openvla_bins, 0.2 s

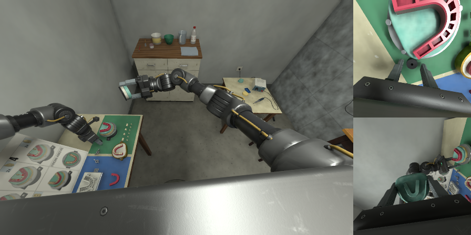R -248 -129 574, -96 23 -13, 2 56 83, 75. L -498 147 744, 0 57 82, 79 50 -34, 45. Base. Camera 725, 0 -56 -83

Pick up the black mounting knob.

128 128 128 128 128 128 151 128 132 134 129 128 127 105 128 128 128
